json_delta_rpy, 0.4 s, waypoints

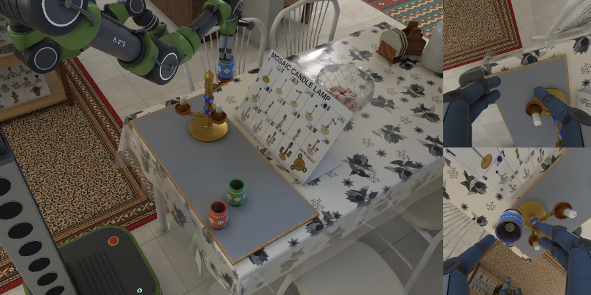R 675 88 1083, 0 1 -100, -65 -76 0, 67, tips 0 -42 145, 12 42 147, -12 41 147. L 505 285 988, -1 0 -100, 93 -36 0, 50, tips 0 34 146, 12 -33 146, -12 -33 147. Base. Camera -28 -922 1892, 40 57 -72, 84 -54 3

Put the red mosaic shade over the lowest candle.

{"right": {"position": {"x": -87.1, "y": -123.2, "z": 15.5}, "rotation": {"roll": -0.1, "pitch": 0.3, "yaw": 0.0}, "thumb": {"thumb_x": 0.0, "thumb_y": -0.3, "thumb_z": 0.0}, "index": {"index_x": 0.0, "index_y": 0.4, "index_z": 0.0}, "middle": {"middle_x": 0.0, "middle_y": 0.3, "middle_z": 0.0}}, "left": {"position": {"x": -0.4, "y": -0.8, "z": 0.5}, "rotation": {"roll": 0.1, "pitch": 0.0, "yaw": 0.0}, "thumb": {"thumb_x": 0.0, "thumb_y": 0.3, "thumb_z": 0.0}, "index": {"index_x": 0.0, "index_y": -0.1, "index_z": -0.1}, "middle": {"middle_x": 0.0, "middle_y": -0.5, "middle_z": -0.4}}}
